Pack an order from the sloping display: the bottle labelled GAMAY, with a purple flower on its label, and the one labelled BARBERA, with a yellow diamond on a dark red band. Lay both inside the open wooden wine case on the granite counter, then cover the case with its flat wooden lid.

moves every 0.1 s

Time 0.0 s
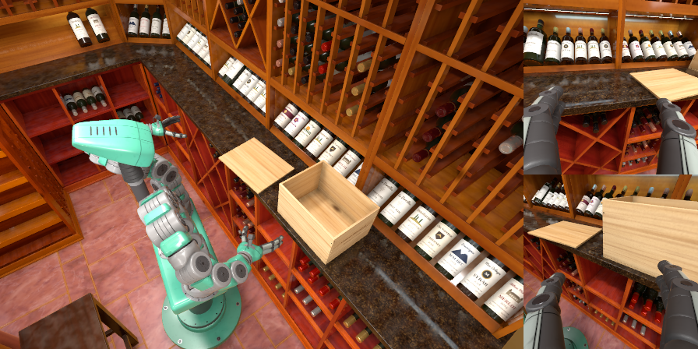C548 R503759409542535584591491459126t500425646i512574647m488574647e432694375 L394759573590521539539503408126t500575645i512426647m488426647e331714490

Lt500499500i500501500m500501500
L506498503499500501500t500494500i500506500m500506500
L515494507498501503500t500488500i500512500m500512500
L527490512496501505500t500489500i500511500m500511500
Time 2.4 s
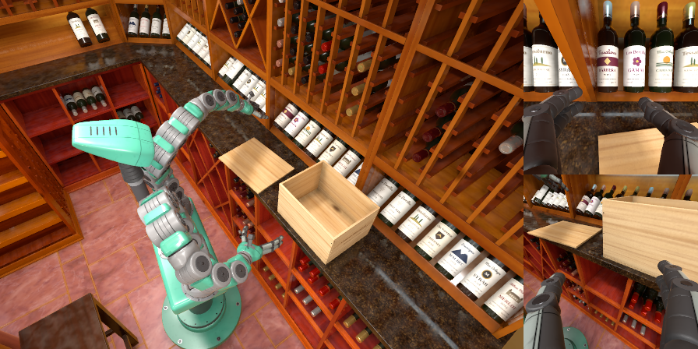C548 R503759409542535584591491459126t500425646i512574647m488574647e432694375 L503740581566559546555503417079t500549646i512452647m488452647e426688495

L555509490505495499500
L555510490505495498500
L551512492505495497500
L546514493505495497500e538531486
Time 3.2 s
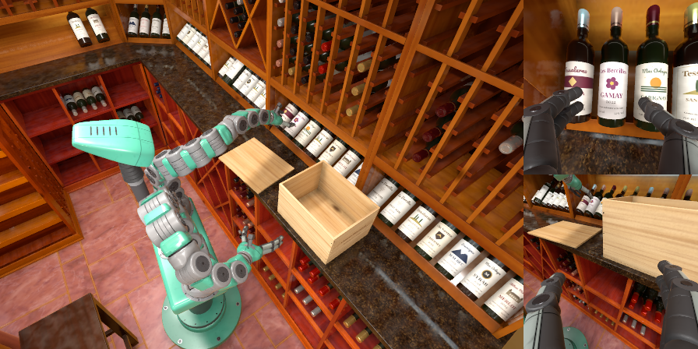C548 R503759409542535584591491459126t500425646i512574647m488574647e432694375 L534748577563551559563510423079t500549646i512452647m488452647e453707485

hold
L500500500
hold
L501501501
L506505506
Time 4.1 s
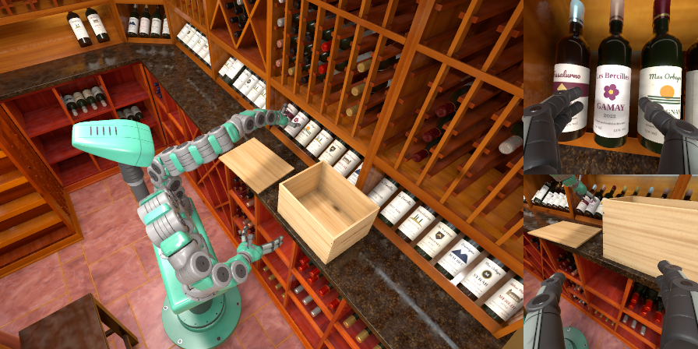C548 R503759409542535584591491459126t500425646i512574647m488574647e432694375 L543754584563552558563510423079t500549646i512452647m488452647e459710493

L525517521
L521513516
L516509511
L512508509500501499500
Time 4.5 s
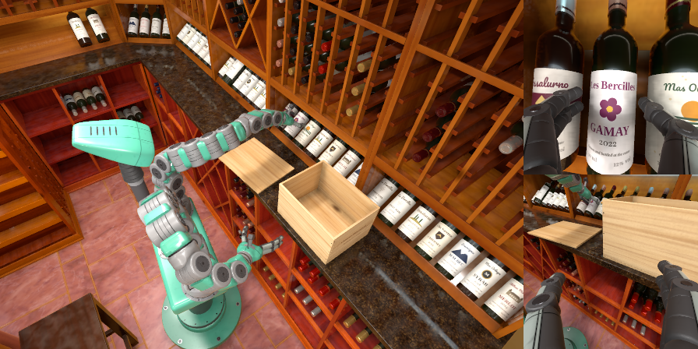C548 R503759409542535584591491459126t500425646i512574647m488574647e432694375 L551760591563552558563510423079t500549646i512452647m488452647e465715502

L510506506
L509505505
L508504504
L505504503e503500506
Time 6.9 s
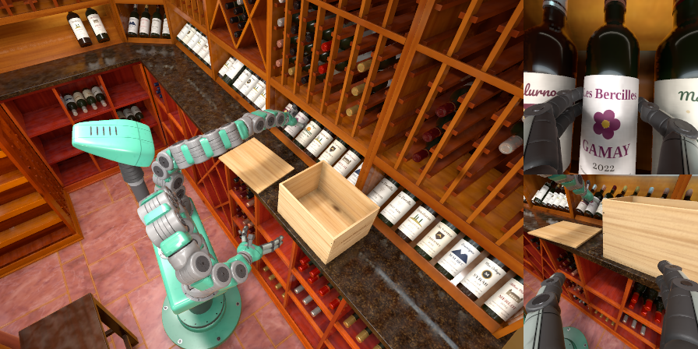C548 R503759409542535584591491459126t500425646i512574647m488574647e432694375 L555762593564551558563510423066t500542645i512458646m488458647e468717507

L494484493499500502500
L490477489498500504500
L488474487498500505500
L482482487499500506500
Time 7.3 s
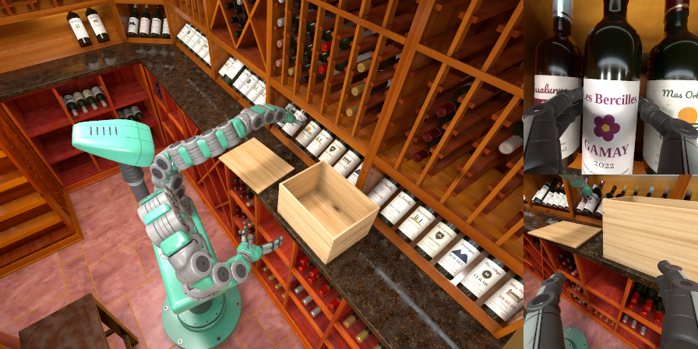C548 R503759409542535584591491459126t500425646i512574647m488574647e432694375 L551755589560556557562511423066t500542645i512458646m488459647e465713504

L476492485501500508500
L469500479502500510500
L466496471504502512500e485490466
L469488462505505512500e481487462
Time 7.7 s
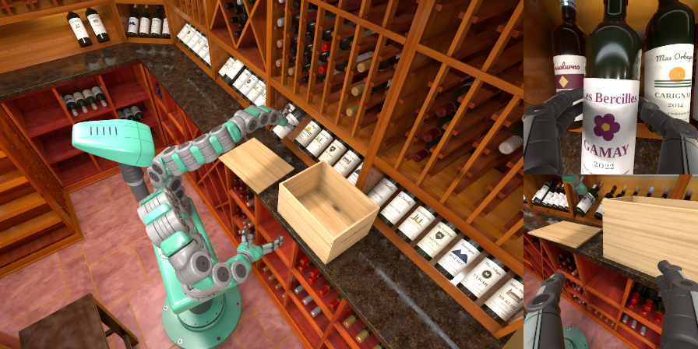C548 R503759409542535584591491459126t500425646i512574647m488574647e432694375 L538756580552563558558523422066t500542645i512458646m488458647e461710493

L477480455505508512500e480486463
L486473451504511511500e480486465
L493470451504512509500e482485471
L499472449504514509500e484485475
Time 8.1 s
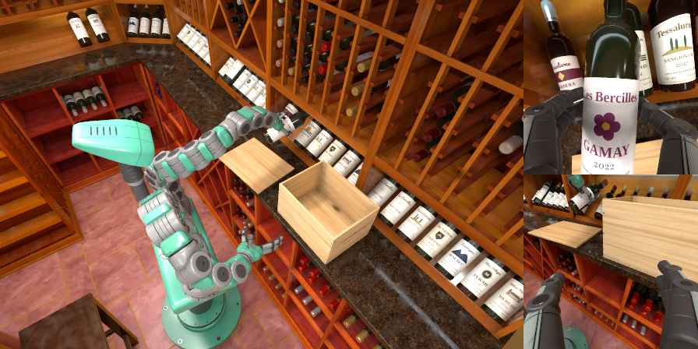C548 R503759409542535584591491459126t500425646i512574647m488574647e432694375 L533747560552567554542535416066t500542645i512458646m488459647e453705479

L503473448504515509500e485485478
L506478448503516509500
L509481449503516508500
L509484449503516508500
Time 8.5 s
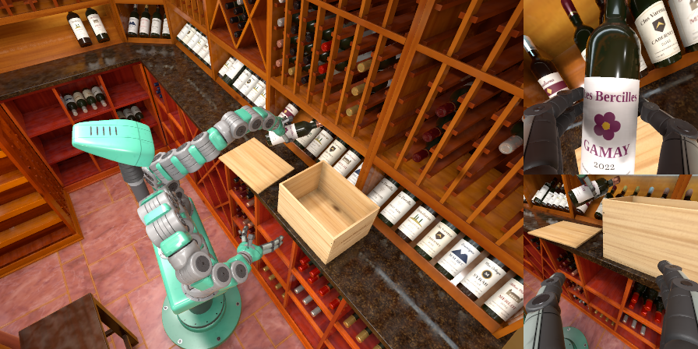C548 R503759409542535584591491459126t500425646i512574647m488574647e432694375 L536740539554571545518543411066t500542645i512459646m488459647e448700470

L509484450504516508500
L510482448503517508500
L510480448503518507500
L510479449503518506500
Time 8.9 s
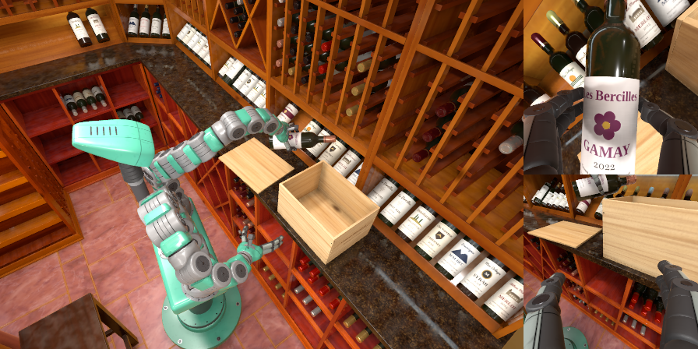C548 R503759409542535584591491459126t500425646i512574647m488574647e432694375 L540734518556575536492548412066t500542645i512459646m488459647e446696466

L511477448503518504500
L512477449503517504500
L513477448503518503500
L515480449503518502500
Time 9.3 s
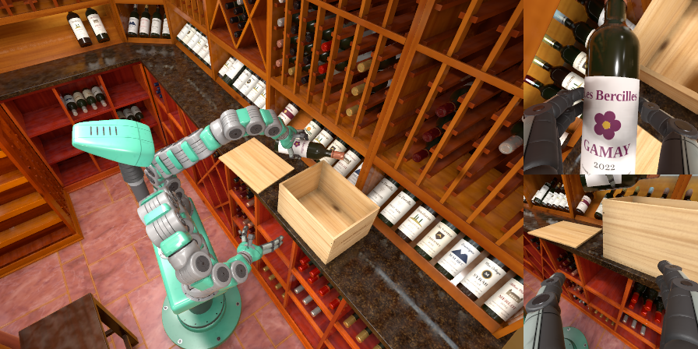C548 R503759409542535584591491459126t500425646i512574647m488574647e432694375 L546726496560576525469551420066t500542645i512459646m488459647e445692465

L517483449502518502500
L519488451502517502500
L519490453502516501500
L517495460501514501500
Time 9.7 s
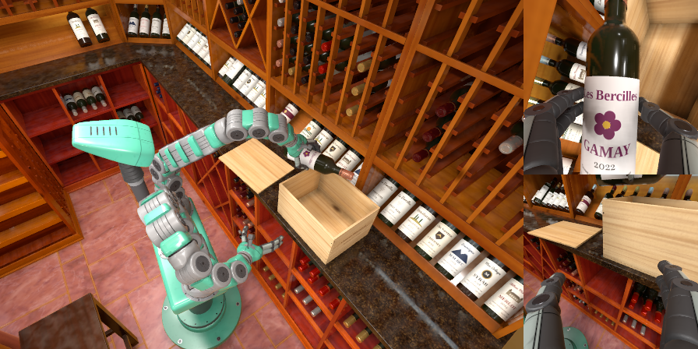C548 R503759409542535584591491459126t500425646i512574647m488574647e432694375 L554723476561578514450552431066t500543645i512459646m488459647e451691470

L513497468500512501500e520507520
L511498473500510501500e521508521
L510498474501509500500e522509519
L512501472501510501500e525511514
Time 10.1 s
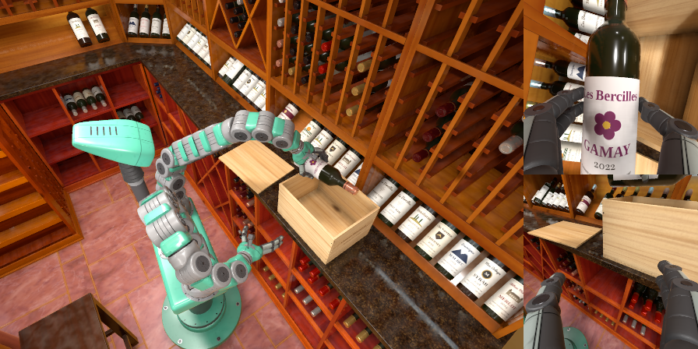C548 R503759409542535584591491459126t500425646i512574647m488574647e432694375 L559723464562578506440552439066t500543645i512459646m488459647e460694477

L513502468501512501500e527511504
L514505467500511501500e526512498
L511505472501509501500
L507504482501506501500
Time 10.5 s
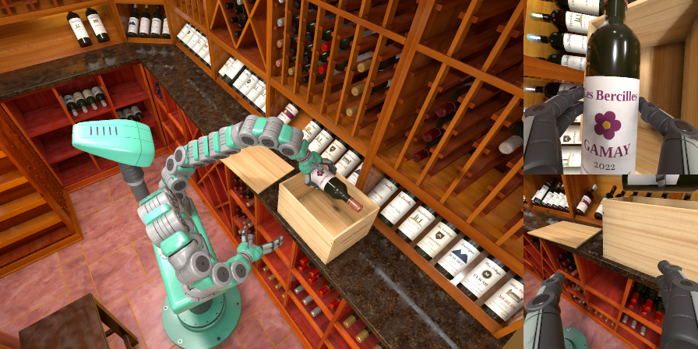C548 R503759409542535584591491459126t500425646i512574647m488574647e432694375 L564727452560580498430551449066t500543645i512459646m488459647e471699478

L502500492
hold
hold
L499496500
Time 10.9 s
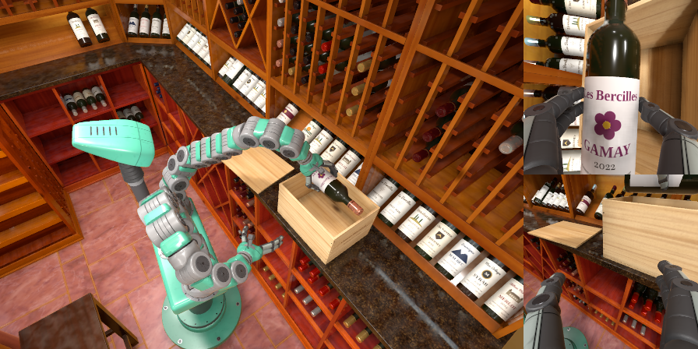C548 R503759409542535584591491459126t500425646i512574647m488574647e432694375 L565727451560580498430551450066t500543645i512459646m488459647e473700478

hold
hold
L500502502502500499500
L502509505504499499500
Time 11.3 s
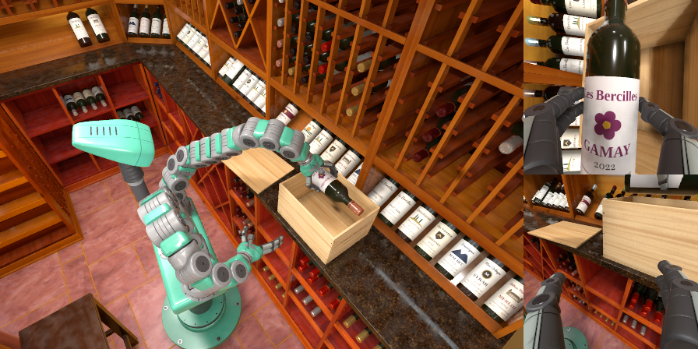C548 R503759409542535584591491459126t500425646i512574647m488574647e432694375 L565728452561579499431553451066t500543645i512459646m488459647e472700478

L503515506503499501500
L503518506500499503500
L504519508498500503500
L504520506498500503500
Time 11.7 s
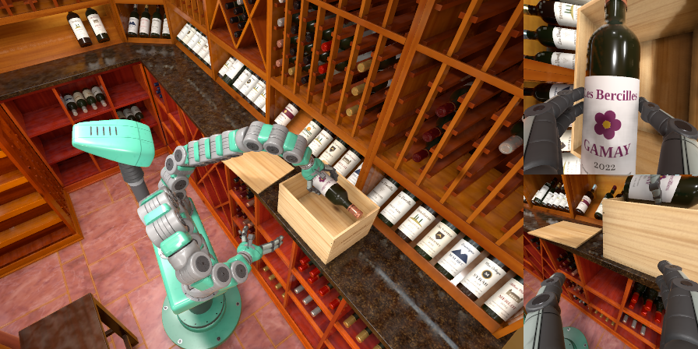C548 R503759409542535584591491459126t500425646i512574647m488574647e432694375 L567737454558581499429550450066t500543645i512459646m488459647e473703478

L505524506498500504500
L506528505497500504500
L508534507497500504500
L508537506497500505500
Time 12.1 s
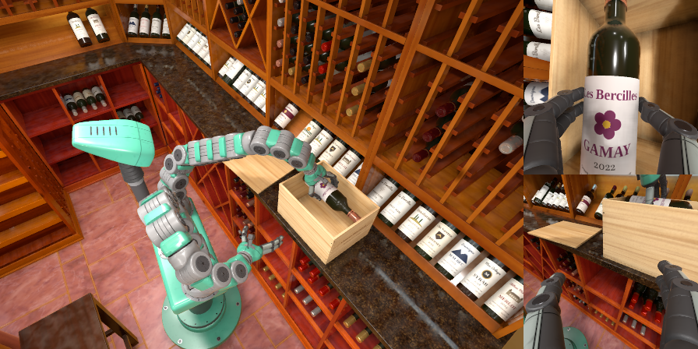C548 R503759409542535584591491459126t500425646i512574647m488574647e432694375 L570751456553585496427544448066t500543645i512459646m488459647e476708481

L509539506497500505500
L508539506497500504500e513521510
L507538506497500504500e512521510
L505534505497500504500
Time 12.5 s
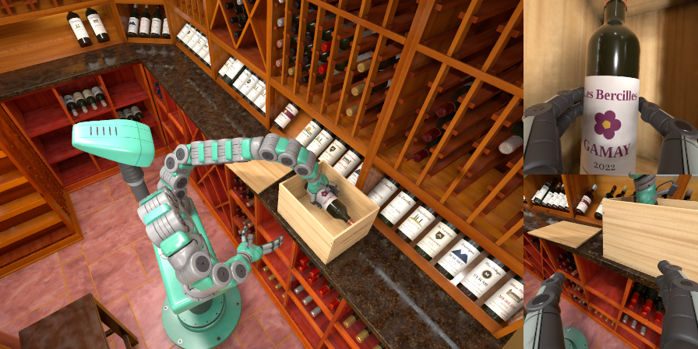C548 R503759409542535584591491459126t500425646i512574647m488574647e432694375 L574768459548587492424537446066t500543645i512459646m488459647e481717484

L503527504498500503500
L502520502499500502500
L502512502499500501500
L501508501
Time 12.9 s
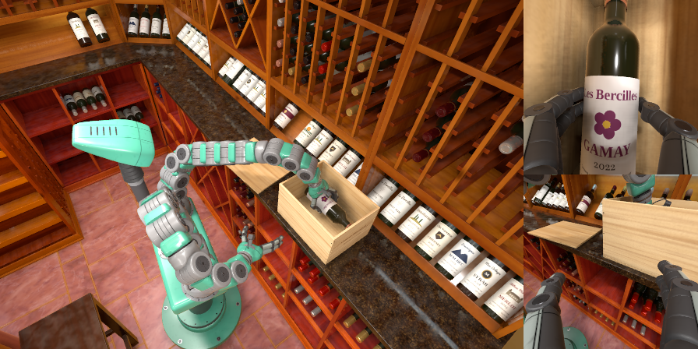C548 R503759409542535584591491459126t500425646i512574647m488574647e432694375 L575777460545589490423533445066t500543645i512459646m488459647e483722486

L499502501500500501500
hold
hold
hold
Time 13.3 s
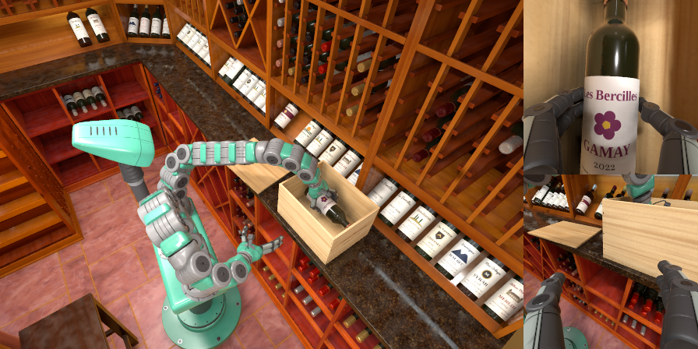C548 R503759409542535584591491459126t500425646i512574647m488574647e432694375 L575778460545589490423533445066t500543645i512459646m488459647e484723486

hold
L500499500
L500500500
hold
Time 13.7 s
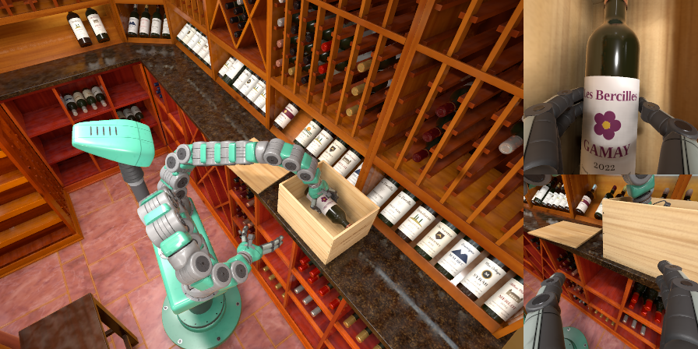C548 R503759409542535584591491459126t500425646i512574647m488574647e432694375 L575778460545589490423533445066t500542645i512459646m488459647e484723486

hold
hold
hold
hold
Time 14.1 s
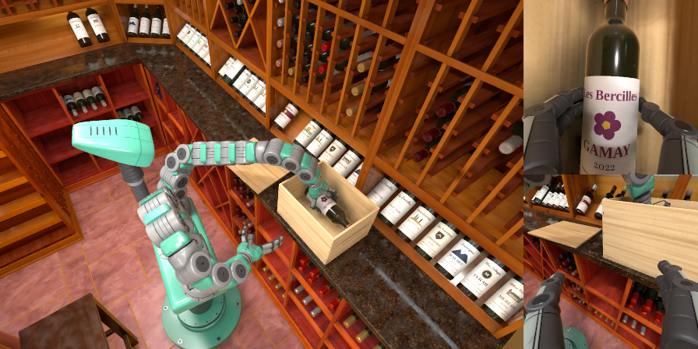C548 R503759409542535584591491459126t500425646i512574647m488574647e432694375 L575778460545589490423533445066t500542645i512459646m488459647e484723486

hold
hold
hold
hold
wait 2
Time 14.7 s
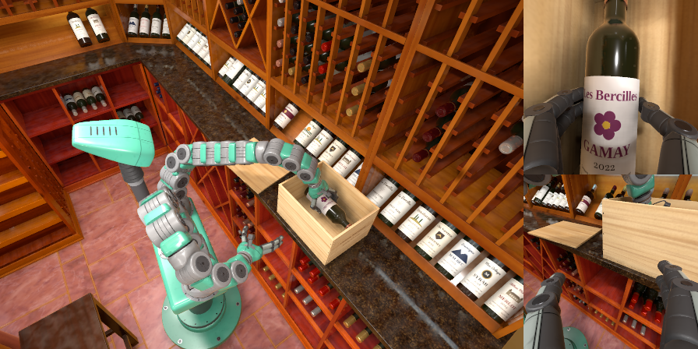C548 R503759409542535584591491459126t500425646i512574647m488574647e432694375 L575778460545589490423533445066t500542645i512459646m488459647e484723486

hold
hold
hold
hold
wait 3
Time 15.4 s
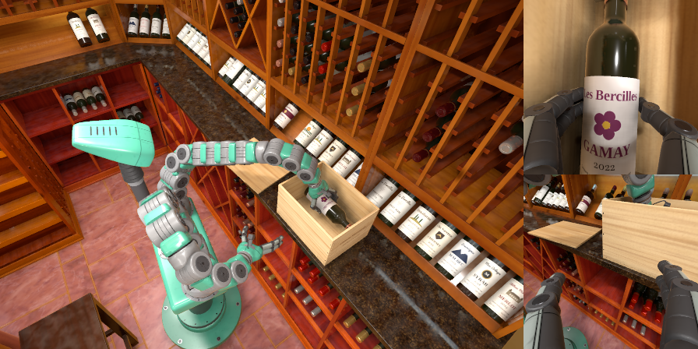C548 R503759409542535584591491459126t500425646i512574647m488574647e432694375 L575778460545589490423533445066t500542645i512459646m488459647e484723486

hold
hold
hold
hold
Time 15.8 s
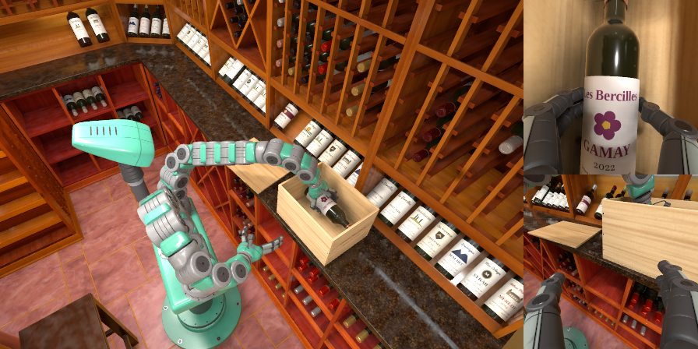C548 R503759409542535584591491459126t500425646i512574647m488574647e432694375 L575778460545589490423533446066t500542645i512459646m488459647e484723486

hold
L499497500
hold
hold
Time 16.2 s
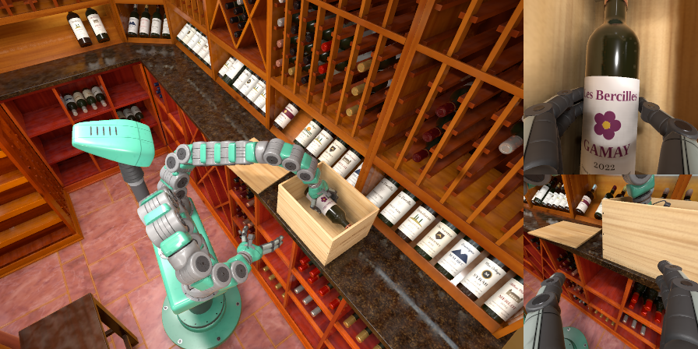C548 R503759409542535584591491459126t500425646i512574647m488574647e432694375 L575778460545589490423533446066t500543645i512459646m488459647e484722486

hold
hold
hold
hold
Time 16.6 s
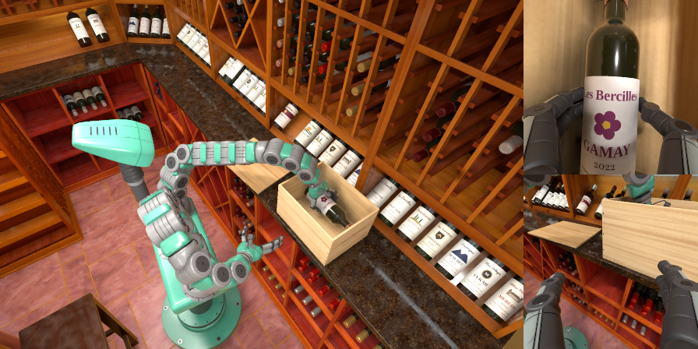C548 R503759409542535584591491459126t500425646i512574647m488574647e432694375 L575778460545589490423533446066t500543645i512459646m488459647e484722486

L499497500
hold
hold
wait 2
L500500500t500468492i500523496m500524495
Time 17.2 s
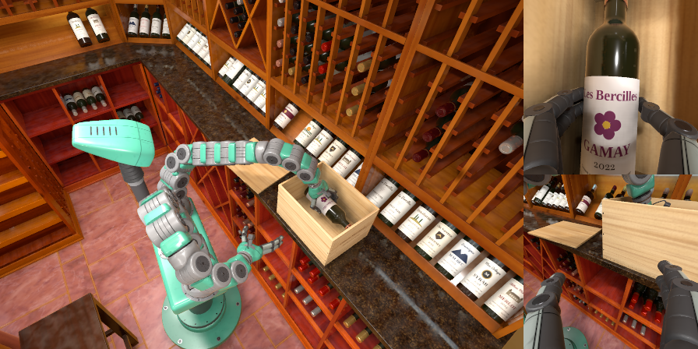C548 R503759409542535584591491459126t500425646i512574647m488574647e432694375 L575778460545589490423533446066t500543645i512459646m488459647e484722486

Lt500488498i500509499m500509499
Lt500501500i500499500m500499500
Lt500501500i500499500m500499500
Lt500501500i500498500m500498500
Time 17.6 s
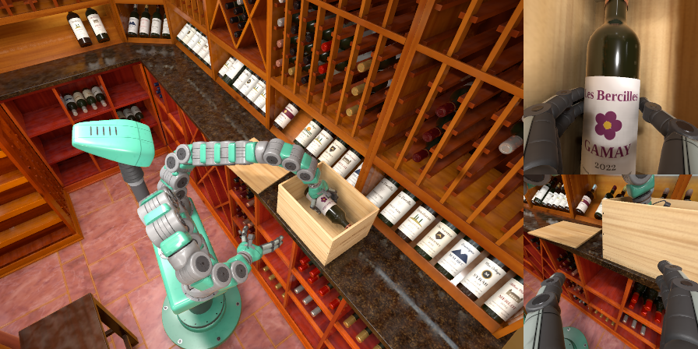C548 R503759409542535584591491459126t500425646i512574647m488574647e432694375 L575778460545589490423533446071t500546645i512457646m488458647e484722486

Lt500501500i500498500m500497500
Lt500502500i500497500m500496500
Lm500495500
Lt500501500
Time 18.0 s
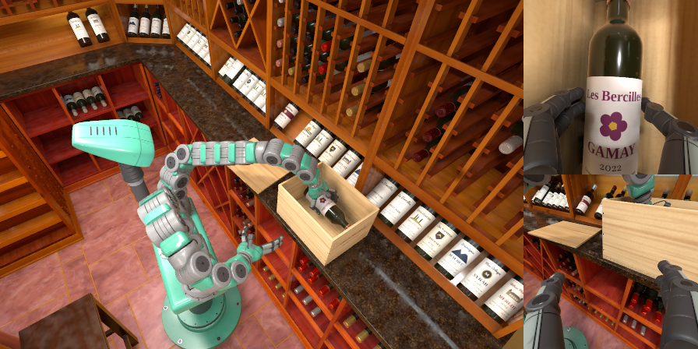C548 R503759409542535584591491459126t500425646i512574647m488574647e432694375 L575778460545589490423533446075t500548645i512455646m488457647e484722486

Lm500495500
hold
Lm500495499
Lt500499500m500494499
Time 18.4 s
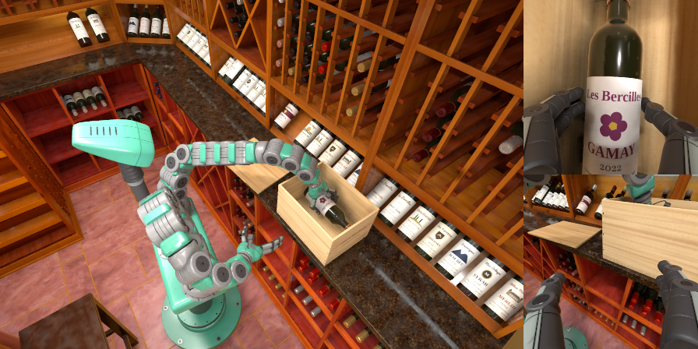C548 R503759409542535584591491459126t500425646i512574647m488574647e432694375 L575778459545589490423533445076t500548645i512454646m488456647e484722486

L500499500t500501500i500498500m500492499
L498493499
L497485498m500491499
L495474497501500499500t500499500
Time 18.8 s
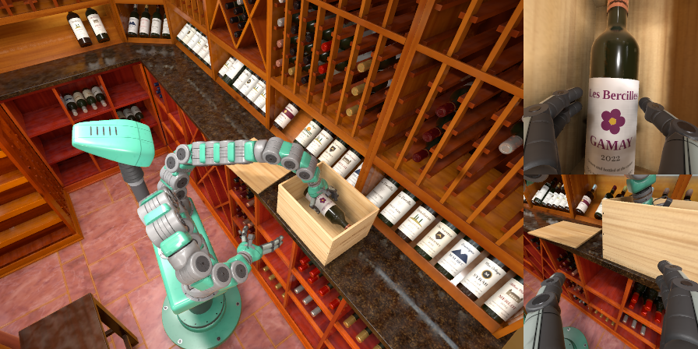C548 R503759409542535584591491459126t500425646i512574647m488574647e432694375 L574774459545589490423533446081t500549645i512453646m488449646e483721485

L494464496502500497500t500499500
L493455495503501495500m500503500
L492450495505500494500m500505500
L490447495505500493500
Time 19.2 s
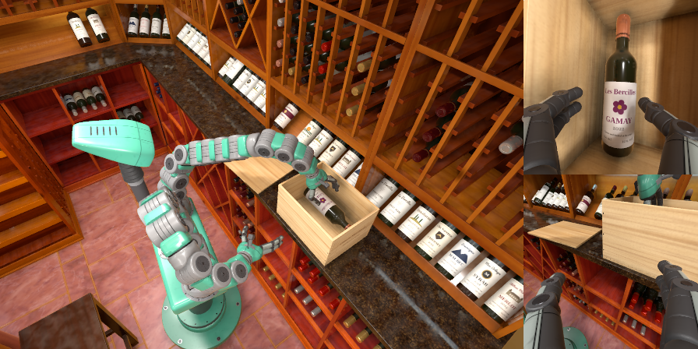C548 R503759409542535584591491459126t500425646i512574647m488574647e432694375 L571754457552586495426542448079t500548645i512453646m488451646e478712482

L488447492505500493500e485478491
L488446491504499493500
L488448491504498493500
L487454504503495493500
